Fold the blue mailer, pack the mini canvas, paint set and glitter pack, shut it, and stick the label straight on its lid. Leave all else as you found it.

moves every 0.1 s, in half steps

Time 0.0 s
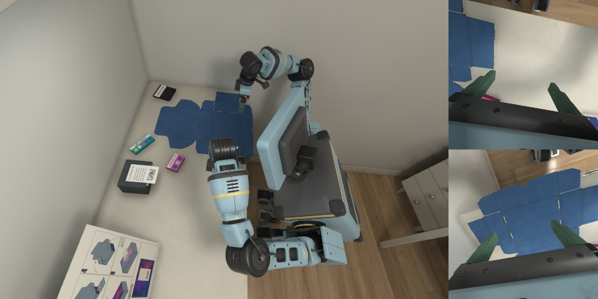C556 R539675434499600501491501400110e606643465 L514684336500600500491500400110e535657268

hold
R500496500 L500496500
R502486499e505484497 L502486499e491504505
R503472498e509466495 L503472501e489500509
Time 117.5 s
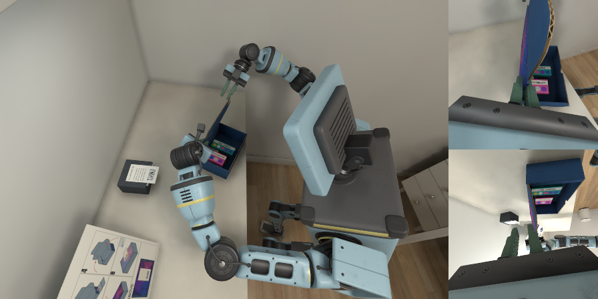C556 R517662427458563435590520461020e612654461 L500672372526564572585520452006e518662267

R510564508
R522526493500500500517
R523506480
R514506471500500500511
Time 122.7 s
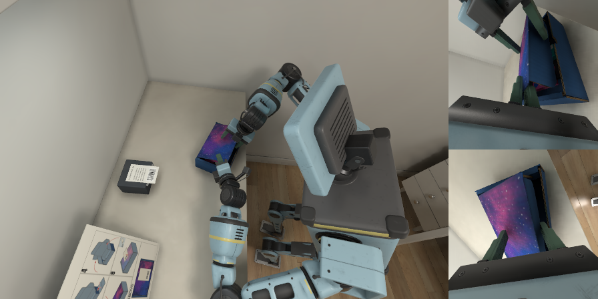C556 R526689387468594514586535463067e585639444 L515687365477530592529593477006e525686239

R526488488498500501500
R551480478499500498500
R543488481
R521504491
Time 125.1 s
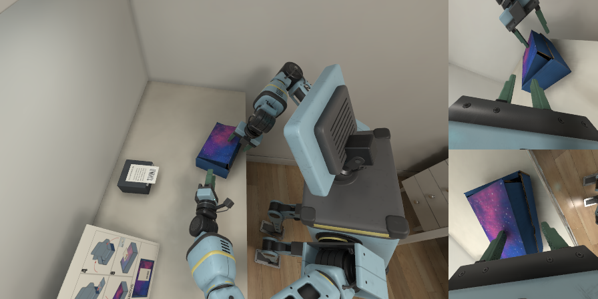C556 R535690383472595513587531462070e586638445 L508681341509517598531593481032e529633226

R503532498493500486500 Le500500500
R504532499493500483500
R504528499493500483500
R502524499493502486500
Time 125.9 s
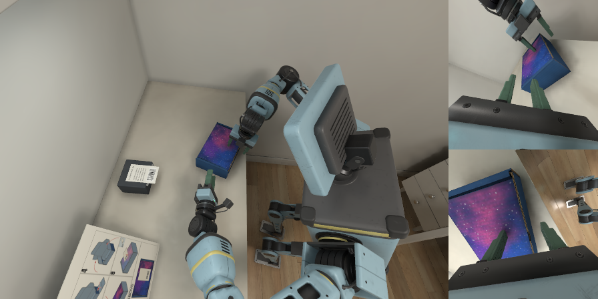C556 R536695383488599505591513461069e584643444 L508682342510517598531593481032e529633226

R500442500494500487500
R500424500494500487500
R500440500e502470492
R500474500
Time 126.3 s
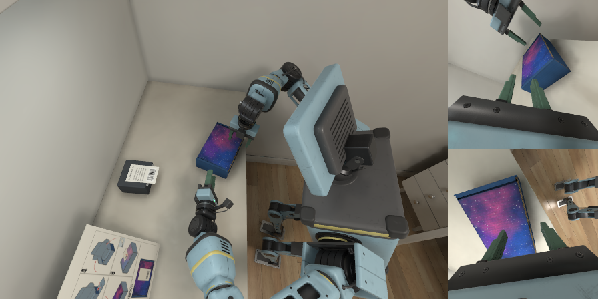C556 R536683383495600502592506460069e584638443 L508682342510517598531593481032e529633226

hold
R500500500499500498500
hold
hold
L497500499
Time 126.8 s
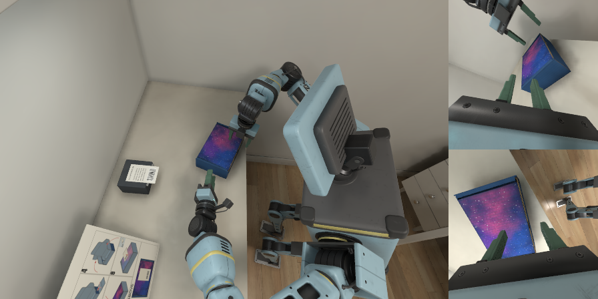C556 R536682383496600502592505460069e584637443 L508682342510517598531593481032e529633226

L496498501501498502500
L494496502503498501500e499498503
L492492503504496499500e499496503
L486490504506492501500e499498503
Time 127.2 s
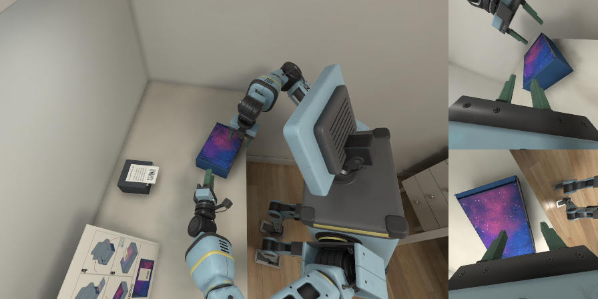C556 R536682383495600502592505460069e584637443 L507681342508515599531594483032e529633227

L482488505506490501500e500500500
L477488505507490500500e498502504
L474484505507488500500e498502504
L470486505507484500500e498502504
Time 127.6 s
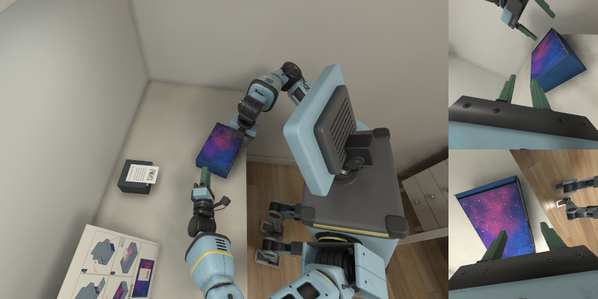C556 R536682383495600502592505460069e584637443 L503678343501511599532594489032e529633227

L466484503508482502500e498502504
L462486501507480503500e499498503
L460486500506478501500e499498503
L457490500506478501500e498500504
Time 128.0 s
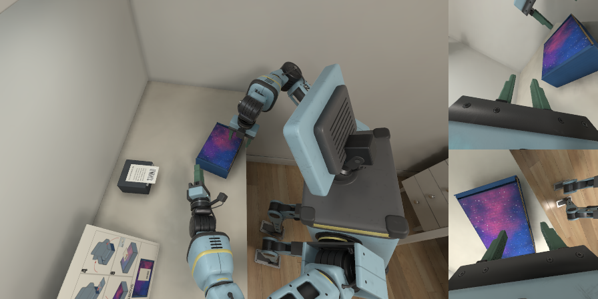C556 R536682383495600502592505460069e584637443 L494675344486505599531595499032e529632228

L455492497503476501500e498502504
L452496493502474499500e499498503
L453500490500474500500e498502504
L453504490497474499500e497500507
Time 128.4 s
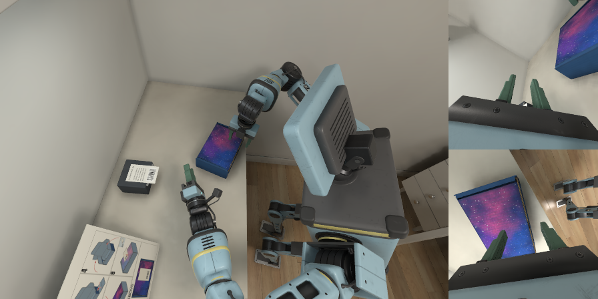C556 R536682383495600502592505460069e584637443 L484674342468504595531595506032e528633229

L453508488496474498500e497500507
L457510485493476497500e499498506
L460514483492476496500e499498506
L463518481492478496500e499496506
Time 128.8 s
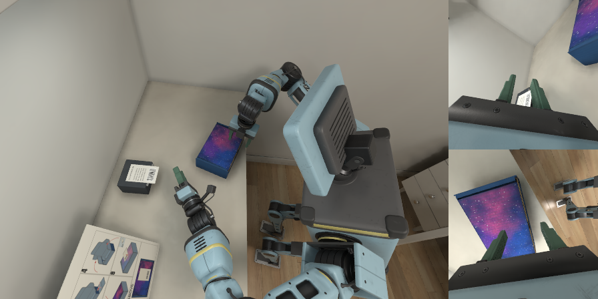C556 R536683383495600502592505460069e584637443 L475676340451509587531595508032e528632230

L467520483489480495500e497500507
L470522484488480493500e499496506
L475524483488482493500e499496506
L479524483488486493500e499498506
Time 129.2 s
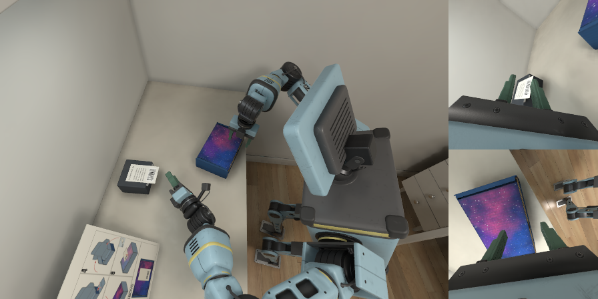C556 R536682383495600502592505460069e584637443 L469681336440518578534594505032e527632231

L483524485490488492500e499498503
L488522486490488492500e499498503
L489520488491490494500e499498503
L493518490491492494500e499498503
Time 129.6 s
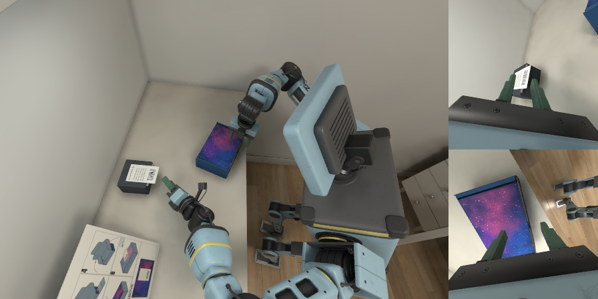C556 R536682383495600502592505460069e584637443 L466685333435526572539592501032e527632232

L494516492492494496500e499498503
L496512493495496496500e499498503
L497510495495496496500e500500500
L499504496
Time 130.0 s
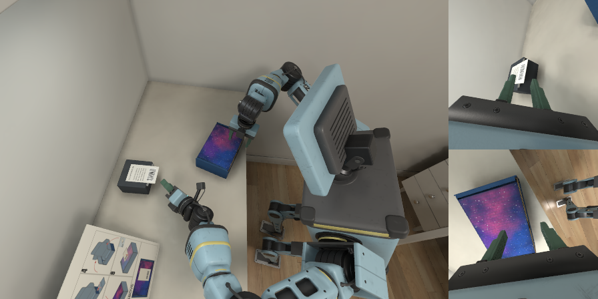C556 R536683383495600502592505460069e584637443 L465688331434532568542591498032e527632232

L501502497
hold
hold
R499498506500500500460 L497502502500500500508
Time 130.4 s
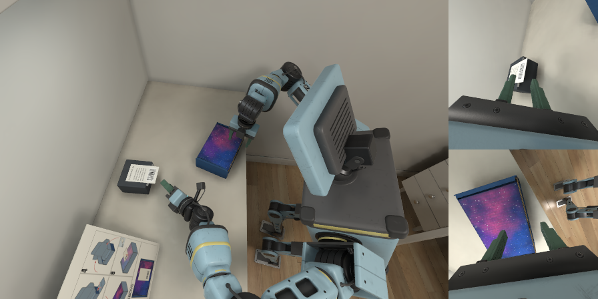C556 R536682383495600502592505460069e584637443 L465689331433532567542591498032e527632232

R494490528494500502460 L489514512
R489478555486498504460 L480528520e482536517
R481472587480498506465 L474528527e482538519
R476470609476498507500 L471522529e483530528
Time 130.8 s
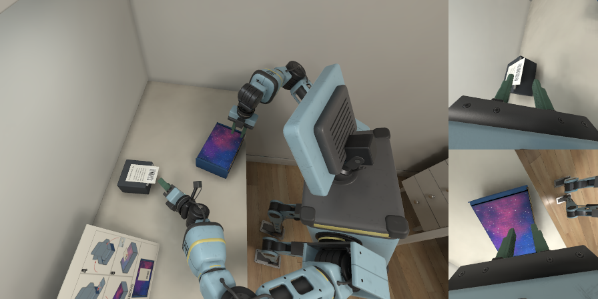C556 R533678394493599493592504461025e592639449 L461693335434532567542591498040e524638235

R472480617471498507500 L468512531
R467492613469498508500 L467504534
R469504590476498507500 L471500529
R474510565483498504500e516512509 L478500522
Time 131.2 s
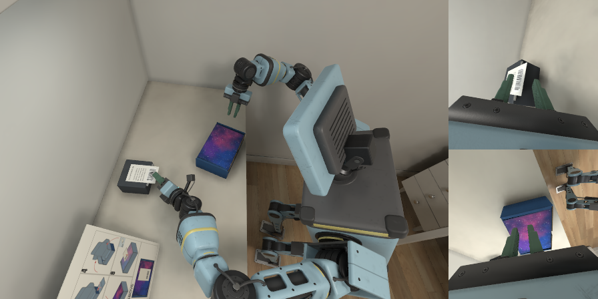C556 R527676417488595472592501462019e603647457 L454695342434532567542591498040e521641243

R485508532492498503500e508506504 L484500513
R496502508e504504502 L492498506500500500460
Re503500501
L500502500
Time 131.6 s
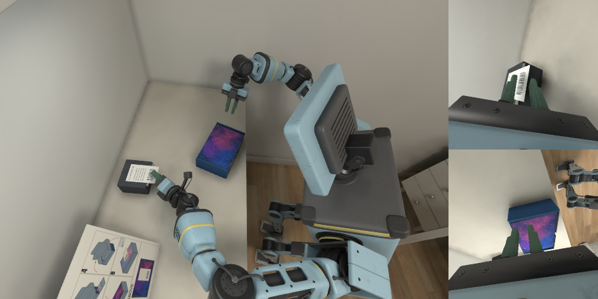C556 R525677421487594469593500463019e603647457 L452695343434532567542591498019e521641245

hold
hold
hold
hold
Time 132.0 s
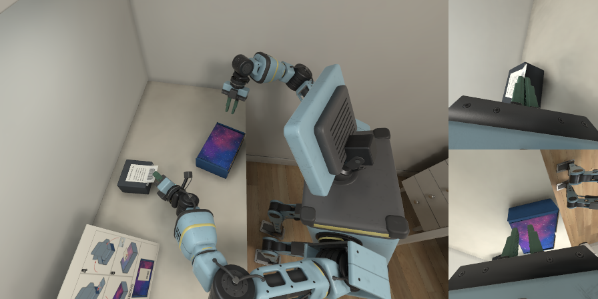C556 R525677421487594469593501463019e603647457 L452693343433531567541591498001e521641245

hold
R498500501 L501510502
L501504502
L501498502
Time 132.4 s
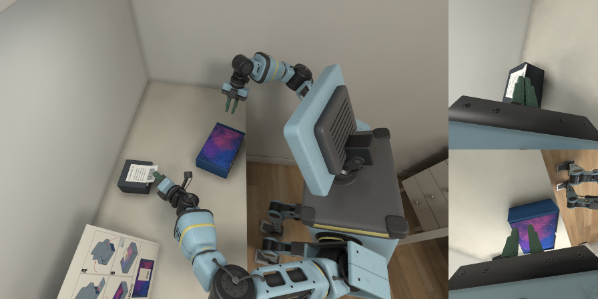C556 R525677421487594469593500463019e603647457 L452693343433531567540591498001e521641245

L503488501
L503476501
L506462498
L506456494
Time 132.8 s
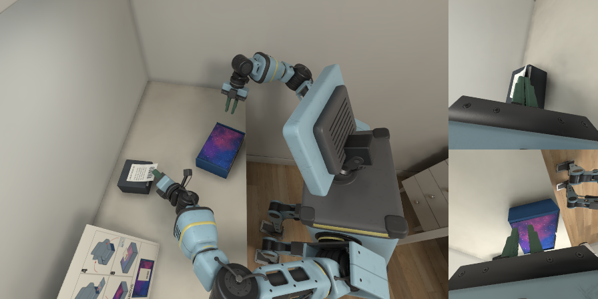C556 R525677421487594469593500463019e603647457 L452688343434532567542591498000e522636245

L506452491
L513450494
L537454512500504500500e515466490
L561458531500508500500e513472494
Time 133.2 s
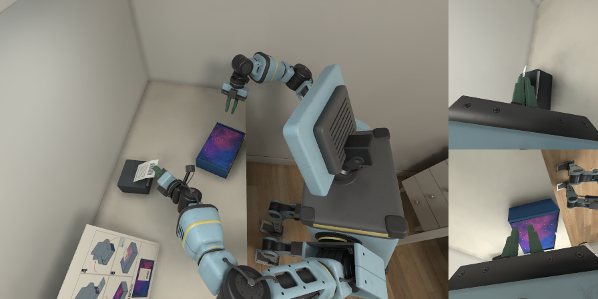C556 R525677421487594469593500463019e603647457 L456678343434532568542591498000e525627244

L578468545501512502500e511474502
L586476551499514503500e506484508
L590484553499514503500e501492509
L591490550501512502500e499494517
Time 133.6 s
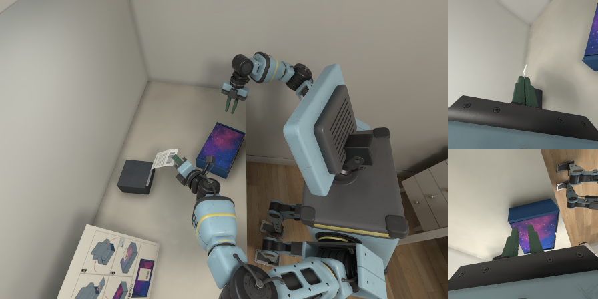C556 R525677421487594469593500463019e603647457 L474672353440531574540591494000e527623245

L593498553501512502500
L594504555501512502500
L591506555501512502500
L593506553501512502500
